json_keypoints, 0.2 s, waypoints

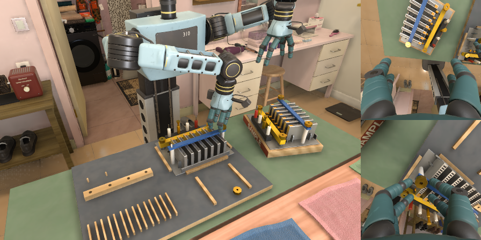R 434 -34 115, -7 -5 -100, 51 -86 0, 31, tips 18 -23 131, 19 24 131, -19 23 131, -19 -23 131. L 407 247 291, 0 0 -100, 0 -100 0, 112, tips 19 66 131, 19 -66 131, -19 -66 131, -19 66 131. Base. Camera 964 -510 607, -71 43 -56, 53 85 -3
{"right": {"points": [442.6, -28.8, 234.1, 421.2, -12.4, 114.4, 447.3, -56.2, 114.6], "thumb": [18.4, -23.5, 130.9], "index": [18.6, 23.7, 131.1], "middle": [-18.6, 22.8, 130.9], "ring": [-18.6, -23.2, 130.9]}, "left": {"points": [406.9, 246.8, 411.5, 406.7, 180.9, 291.5, 406.7, 312.6, 291.5], "thumb": [18.6, 66.1, 131.0], "index": [18.6, -66.1, 131.0], "middle": [-18.6, -66.1, 131.0], "ring": [-18.6, 66.1, 131.0]}, "base": [0.0, 0.0, 0.000]}

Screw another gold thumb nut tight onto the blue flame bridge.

{"right": {"points": [446.2, -32.5, 234.6, 419.3, -32.0, 114.9, 466.0, -52.0, 115.1], "thumb": [18.4, -24.0, 130.8], "middle": [-18.6, 23.4, 130.6]}, "left": {"points": [406.9, 246.7, 411.4, 406.9, 180.9, 291.3, 406.8, 312.6, 291.4]}}
